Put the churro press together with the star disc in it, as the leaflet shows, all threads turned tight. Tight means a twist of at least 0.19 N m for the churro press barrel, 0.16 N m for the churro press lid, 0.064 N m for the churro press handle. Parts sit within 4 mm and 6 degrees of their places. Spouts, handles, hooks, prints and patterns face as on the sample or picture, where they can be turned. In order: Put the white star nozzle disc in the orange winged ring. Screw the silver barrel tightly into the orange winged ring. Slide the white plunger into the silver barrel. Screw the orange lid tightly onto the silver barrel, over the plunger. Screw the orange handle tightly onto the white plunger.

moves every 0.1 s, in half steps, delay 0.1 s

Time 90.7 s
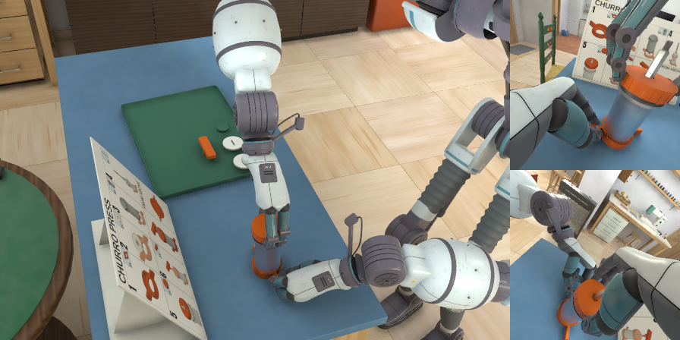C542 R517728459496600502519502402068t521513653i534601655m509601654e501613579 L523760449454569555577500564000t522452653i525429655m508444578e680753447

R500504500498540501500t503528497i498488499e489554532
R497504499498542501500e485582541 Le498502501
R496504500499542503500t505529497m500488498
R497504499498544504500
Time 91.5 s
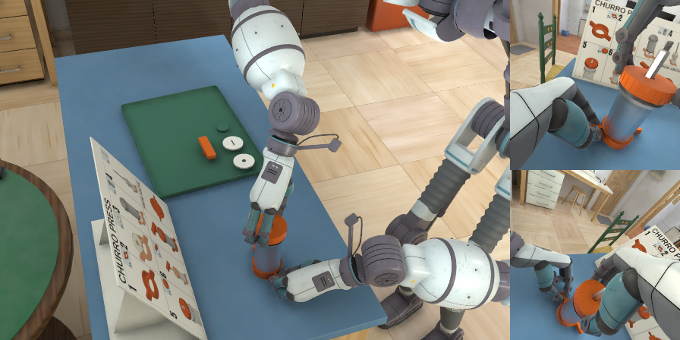C542 R517728459498600504446502416068t521513653i534601655m509601654e498631584 L523760450454569555577500564000t521452653i525429655m508444578e680753447

R498504497498604504500e501526402
R499504498500606504500
R499504498500606504500e511520385
R500504500500606504500e514516390
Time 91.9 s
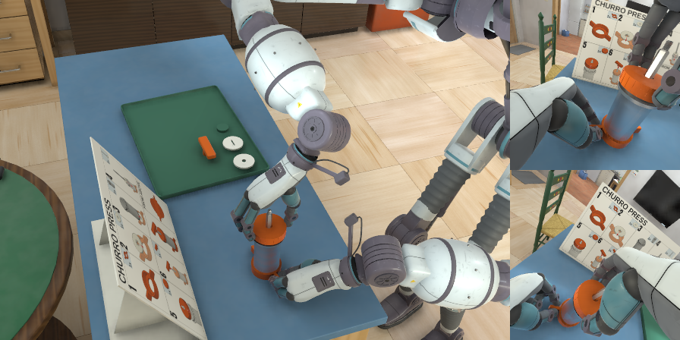C542 R517729459501600504403502476068t521513653i534601655m509601655e498637567 L523760449454569555577500564000t522452653i525429655m508444578e680753447

R500504500503600505500
R500504500505588504500e517516418
R500504500502570503500e519482429
R500502500502550503500e516464444
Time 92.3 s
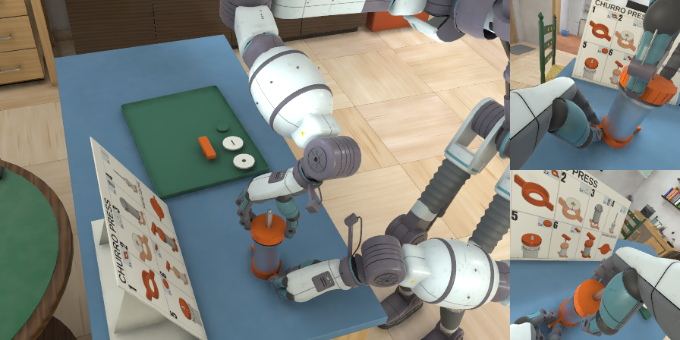C542 R517729459503600502410502543068t521513653i534602655m509602655e500641549 L523760449454569555577500564000t522452653i525429655m508444578e680753447

R500502500504532502500e512472461
R500502500504514502500
hold
hold
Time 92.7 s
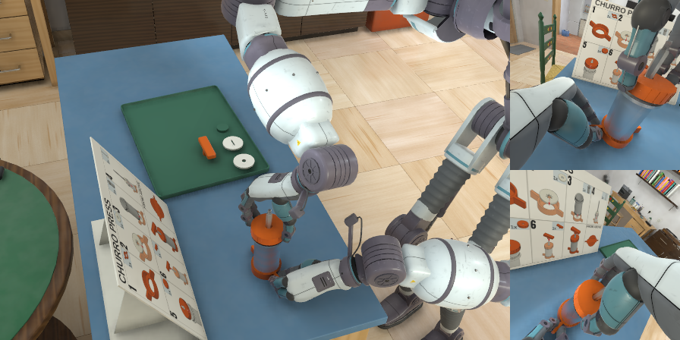C542 R517729459503600502420501560068t521513653i534602655m509602655e502635542 L523760449454569555577500564000t522452653i525429655m508444578e680753447

R500502500504498502500t502516499i499493500m500493499
R500502500504494502500t500501500i500499500m500499500
R500502500501492502500t500499500i500501500m500501500
R501502502501488502500
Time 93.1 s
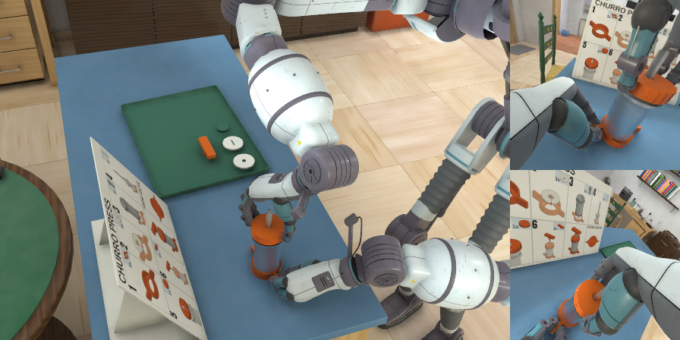C542 R517729459503600503418500558070t521512653i534603655m509603655e502635542 L523760449454569555577500564000t522452653i525429655m508444578e680753447

R501500502501476502500t500499500
R500500500503460501500i500501500m500501500e497480515
R500500500502436499500t500496500i500504500m500504500
R500500500500416500500t500493500i500509500m500509500e490466554
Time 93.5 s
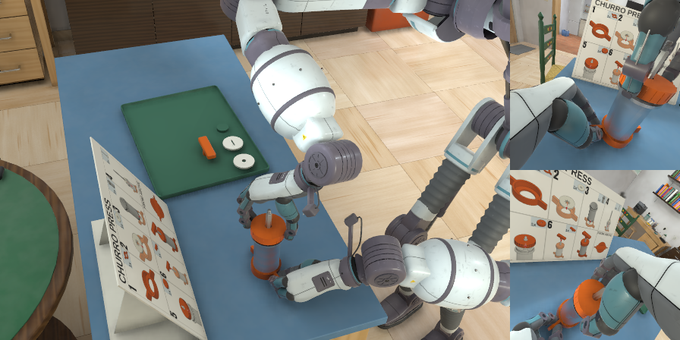C542 R517729459501600504407500538074t521510653i534605655m509604655e502633544 L523760449454569555577500564000t522452653i525429655m508444578e680753447

R499502503500402500500t500491500i500511500m500511500
R499498503499396498500i500507500e487468593
R499498503501394497500m500503500
R501498502501394497500e494478604
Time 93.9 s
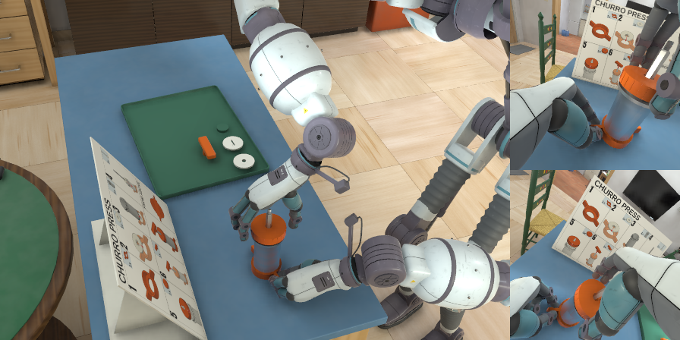C542 R517729459499600506405501468093t521502654i534615655m509615655e499626558 L523760450454569555577500564000t522452653i525429655m508444578e680753447

R501500502500392496500e497478602 Le501500497
R498498501498394497500e502472587
R499502503498406497500
R497494499498420497500e511452523
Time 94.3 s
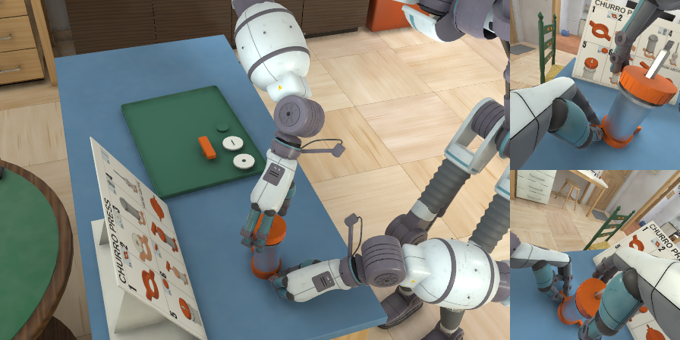C542 R517729460495600505455503411094t521501653i534615655m509615655e499621577 L523760450454569555577500564000t522452653i525429655m508444578e680753447

R499498498500430496500
R498496497498448497500
R499500498498466497500e517440467
R497498499501474497500e520440458
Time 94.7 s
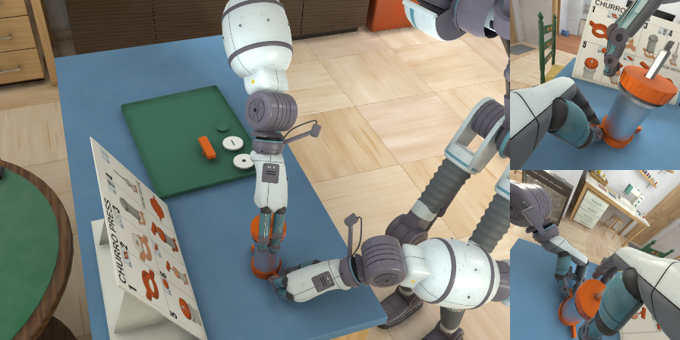C542 R517729460495600502499502400094t521501653i534615655m509615655e502609577 L523760450454569555577500564000t522452653i525429655m508444578e680752447

R497498499502476499500e517452462
R499496498500476500500e507482484
R499502498500476500500
R498502501502476499500
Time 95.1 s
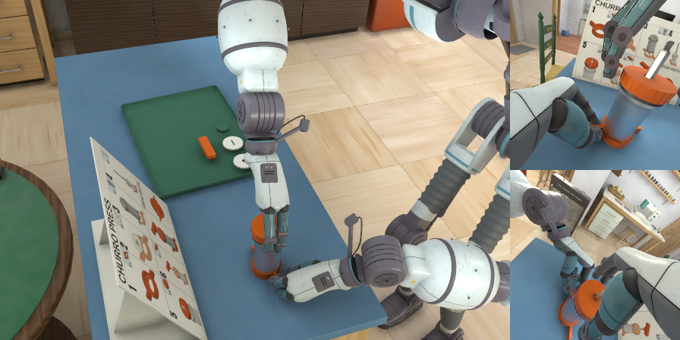C542 R517729459495600502517503401094t521501653i534615655m509615655e505600571 L523760449454569555577500564000t522452653i525429655m508444578e680753447

R499500503501474497500
R499502503501466497500
R501502502500456500500
R500500500500448500500
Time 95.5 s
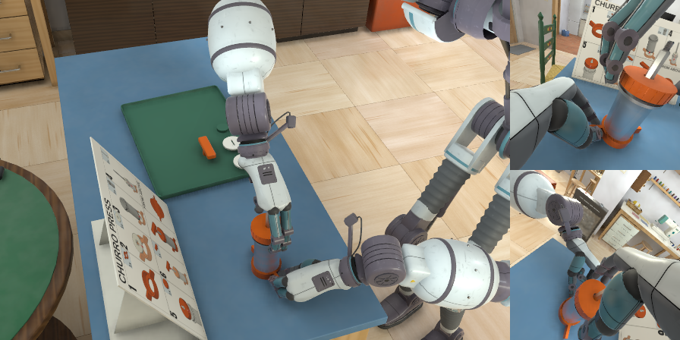C542 R517729460496600502539503408094t521501653i534615655m509615655e500616579 L523760450454569555577500564000t522452653i525429655m508444578e680753447

R498500501499446498500
R500502500501434497500e493562476
R498502501502420499500
R501500497502408499500e498540429
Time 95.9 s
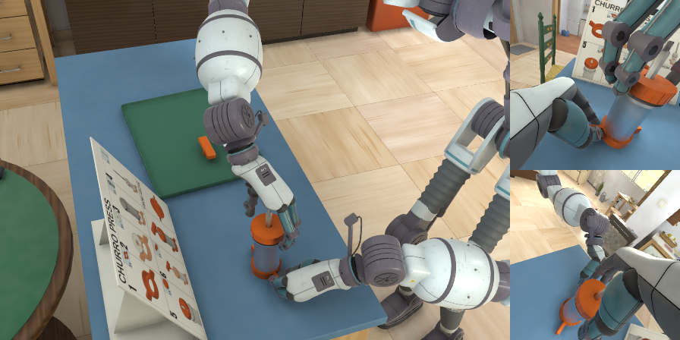C542 R517729460496600499575502434094t521501653i534615655m509615655e498632581 L523760450454570555577500564000t522452653i525429655m508444578e680753447

R502504499503400498500
R501502497504394500500e507518394
R501500497503392501500e513504388
R501498497504402502500
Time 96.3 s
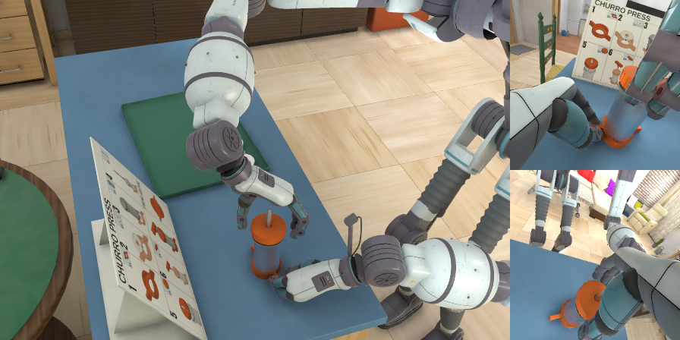C542 R517729460499600497600501502094t521501653i534615655m509615655e498640564 L523760450454569555577500564000t522452653i525429655m508444578e680753447

R499500498504420502500e516494416
R500502500504444502500
R497500499504472502500
hold
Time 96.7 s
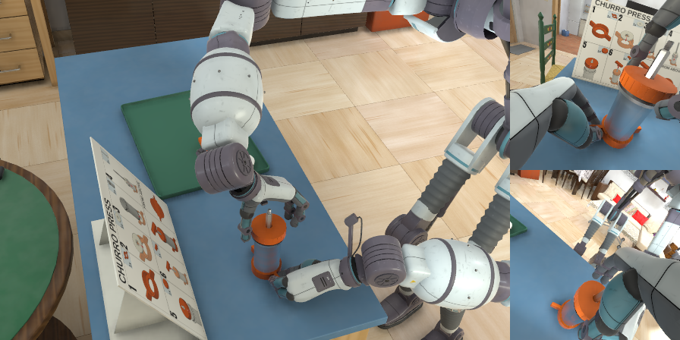C542 R517729460501600497586501551094t521501653i534615655m509615655e500640549 L523760449454569555577500564000t522452653i525429655m508444578e680753447

hold
R500500500
Rt500502500i500499500m500498500
R502500499500504500500t500506500i500496500m500494500
R501500497500506500500t500509500i500492500m500491500
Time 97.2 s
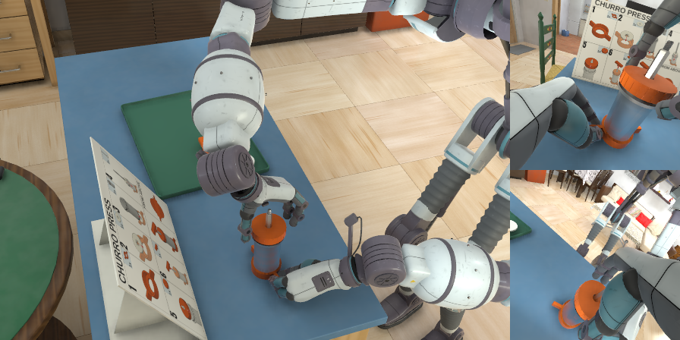C542 R517729460500600498585501552093t521501653i534615655m509615655e501640547 L523760450454569555577500564000t522452653i525429655m508444578e680753447

R502500499500508500500t500511500i500490500m500489500
R500500500498508501500t500510500i500490500m500489500
R500500500498508501500t500509500i500490500m500495500
R500500500500514500500t500496500i500501500
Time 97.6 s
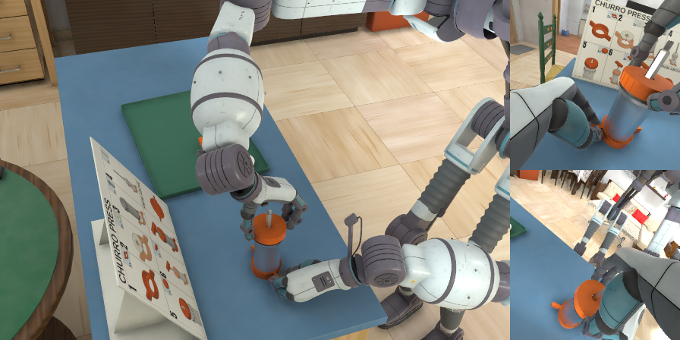C542 R517729459500600498588501548072t521511653i534604655m509603655e500640548 L523760450454569555577500564000t522452653i525429655m508444578e680753447

R500502500500526500500t501507500i499498500m500496499e496498516
R500502500500546500500t502517499i499494499m500491498
R500502500498566501500t502527497i499488499m500487497e488500563
R498504501498584501500
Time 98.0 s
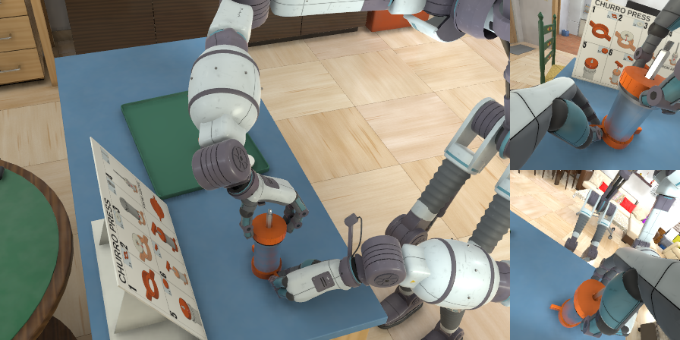C542 R517729459499600498595502530069t521512654i534603655m509601655e499640552 L523760449454569555577500564000t522452653i525429655m508444578e680753447

R498504501497594499500t502527496i499486499m500485497e488494595
R498504501497598499500
R498504501497598499500e496476593
R500506500496594500500e501462576
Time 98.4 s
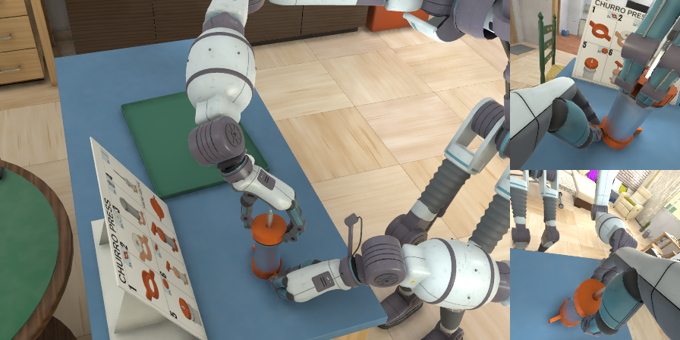C542 R517729459497600500594503465068t521513653i534603655m509601654e497638570 L523760450454569555577500564000t522452653i525429655m508444578e680753447

R500504500496586500500
R500504500496576500500e506440538
R500504500497558499500
R500504500497538499500
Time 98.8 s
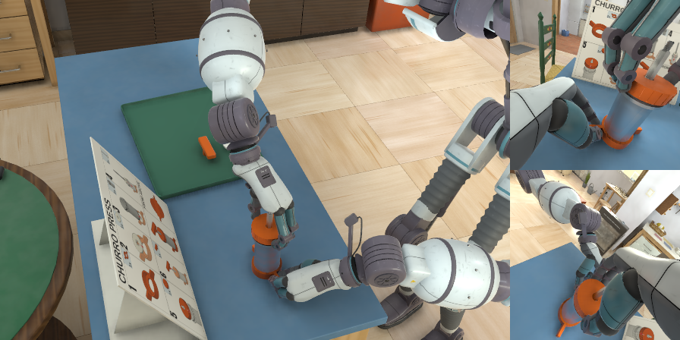C542 R517729459497600500555502416068t521513653i534602655m509600654e498628581 L523760450454569555577500564000t522452653i525429655m508444578e680753447

R499504498498528501500e507450489
R499504498498524501500
R501504497498522501500
R502504499498522501500e515438466
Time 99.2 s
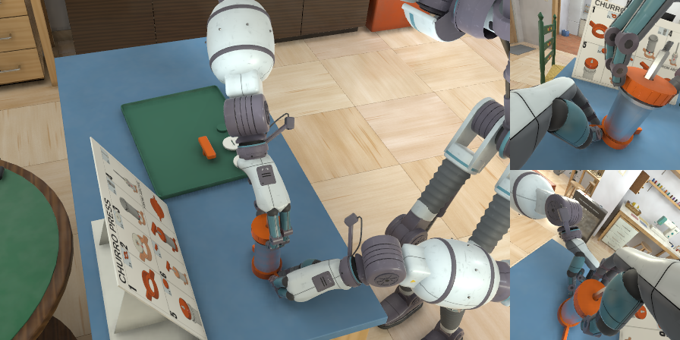C542 R517729459497600500533501406068t521512653i534601655m509600654e500617580 L523760449454569555577500564000t522452653i525429655m508444578e680753447

R499502498498524501500
R499502498500524500500e523426449
R500502500500524500500e516456465
R500504500500526500500
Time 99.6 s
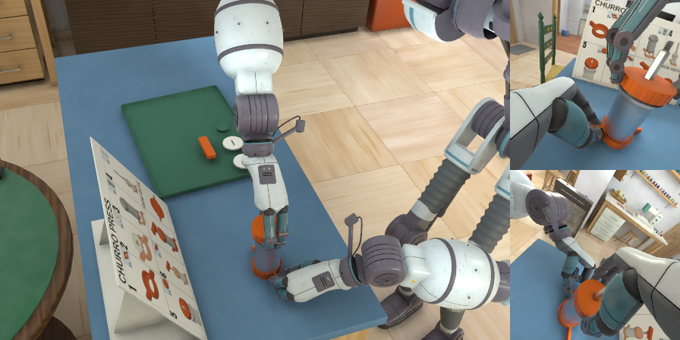C542 R517730459497600501516501401068t521512653i534601655m509600654e503603572 L523760449454569555577500564000t522452653i525429655m508444578e680753447

R500504500498528501500
R497504499498528501500e473586565
R496502500498528501500
R497504499498530501500
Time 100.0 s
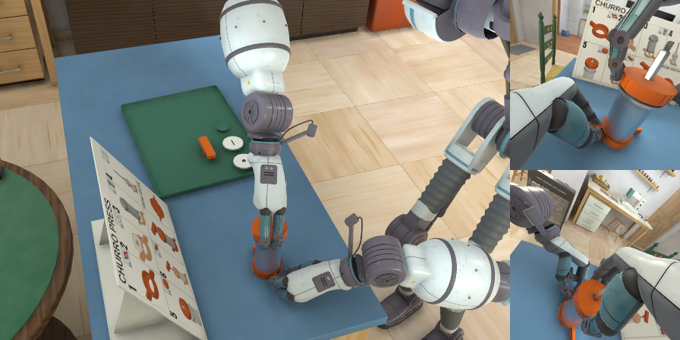C542 R517730459498600501497501400068t520512653i534601655m509600654e501610577 L523760449454569555577500564000t521452653i525429655m508444578e680753447

R499504498499530503500
R499504498499542503500
R497504499498566501500e491556496
R497504499498586501500t504528497i499489499 Le500502500
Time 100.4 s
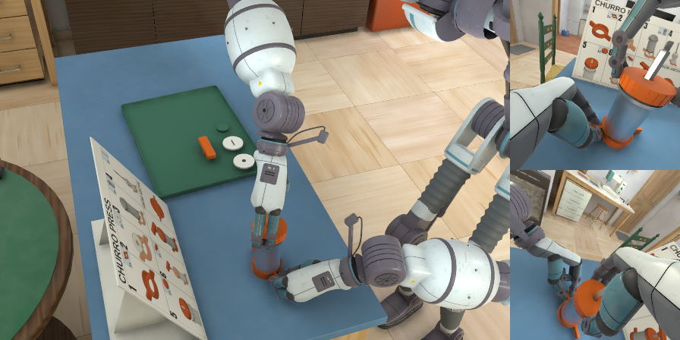C542 R517730459498600502473501404068t520512653i534601655m509600654e499621582 L523760449454569555577500564000t521452653i525429655m508444578e680753447

R499504498499596503500
R499504498499598503500e498534422
R500506500499598503500e503530406
R500502500500596504500
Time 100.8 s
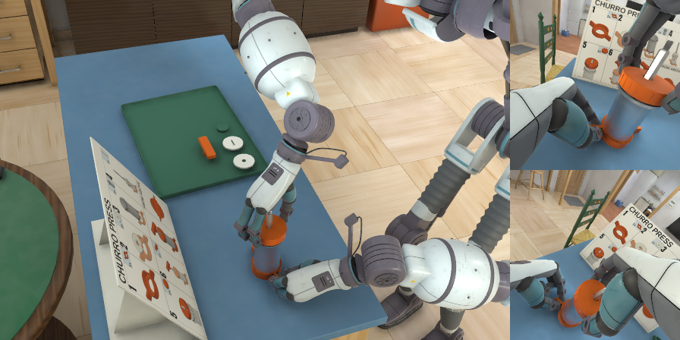C542 R516730459500600502419501441068t520512653i534601655m509600654e498629573 L523760449454569555577500564000t522452653i525429655m508444578e680753447

R502504499502588503500e507526410
R502502499502576503500e511512417
R502502499502564503500e513502427
R502502499502554503500
